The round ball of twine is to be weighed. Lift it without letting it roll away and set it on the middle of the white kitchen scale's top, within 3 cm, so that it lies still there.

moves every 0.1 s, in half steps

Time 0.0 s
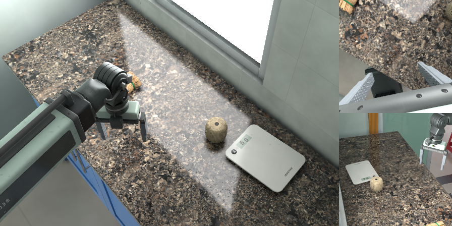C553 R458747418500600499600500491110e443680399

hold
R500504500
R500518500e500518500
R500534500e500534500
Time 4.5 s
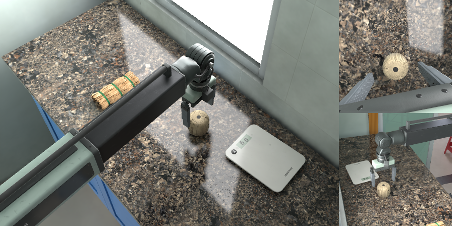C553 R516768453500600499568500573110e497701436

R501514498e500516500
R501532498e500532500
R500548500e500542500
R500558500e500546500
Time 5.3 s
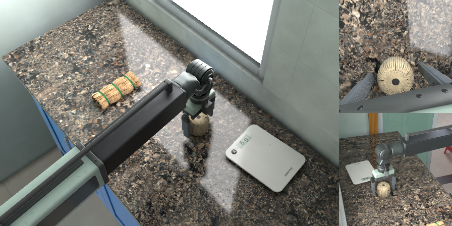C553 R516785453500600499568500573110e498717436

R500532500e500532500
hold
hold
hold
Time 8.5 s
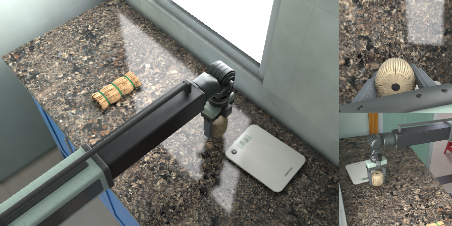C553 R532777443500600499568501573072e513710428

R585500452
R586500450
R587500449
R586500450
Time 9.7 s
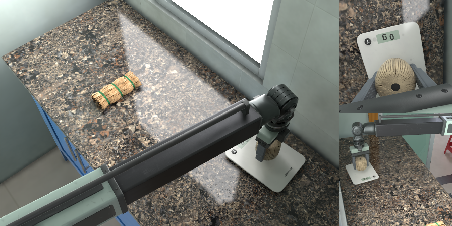C553 R569777421500600499568501573072e547710410

R500504500
R500516500e499518502
R500530500e499530502
R499532502e499534502
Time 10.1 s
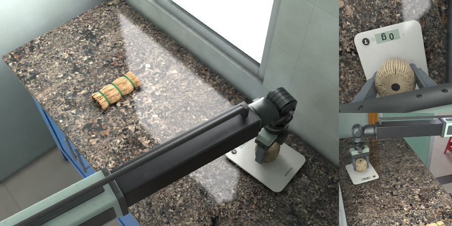C553 R569781421500600499568501573072e547713410

R500522500e499524502
hold
hold
R500500500
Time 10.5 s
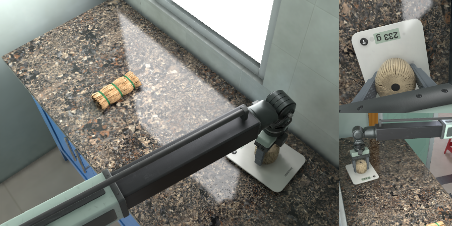C553 R569783421500600499568501573072e547716410

hold
hold
R500500500500500500538
hold
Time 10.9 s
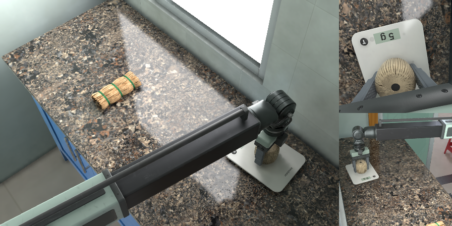C553 R569783421500600499568501573072e547716410

hold
hold
hold
hold
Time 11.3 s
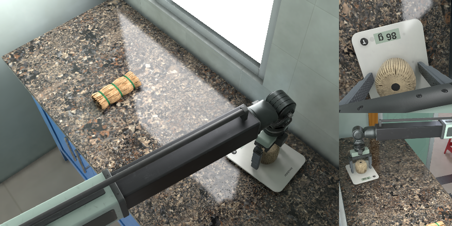C553 R569783421500600499568501573110e547716410

hold
hold
hold
hold
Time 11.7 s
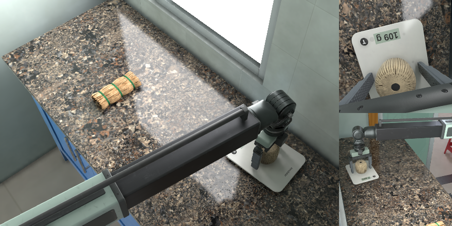C553 R569783421500600499568501573110e547716410

R500496500
R500486500e499486502
R500470500e499470502
R500454500e499460502
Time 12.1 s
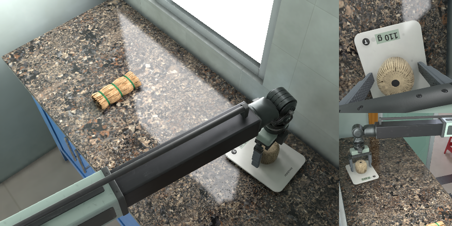C553 R569779421500600499568501573110e547713410

R500442500e498454499
R500440500e498454499
R500442500e498456499
R500442500e497456500
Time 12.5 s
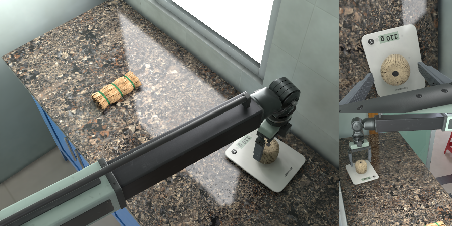C553 R569769421500600499568501573110e547703410

R500442500e497456500
R500444500e497456500
R500450500e498456499
R500466500e498466499
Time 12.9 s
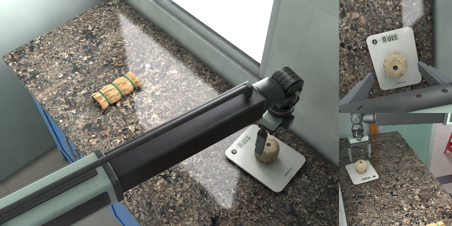C553 R569759421500600499568501573110e547693410

hold
hold
hold
hold
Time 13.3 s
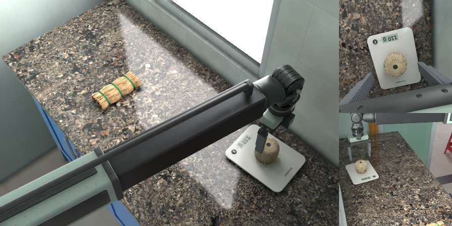C553 R569758421500600499568501573110e547691410

hold
hold
hold
hold
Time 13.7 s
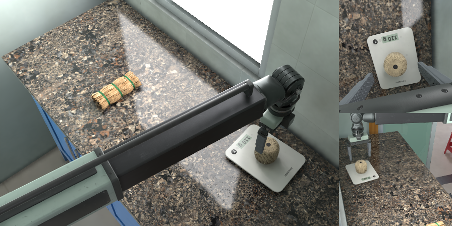C553 R569758421500600499568501573110e547691410

hold
hold
hold
hold
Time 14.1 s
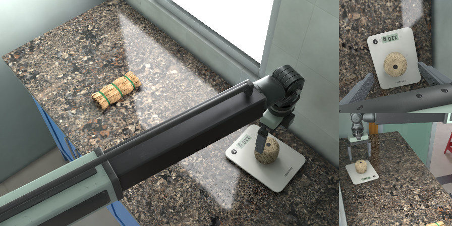C553 R569758421500600499568501573110e547691410

done
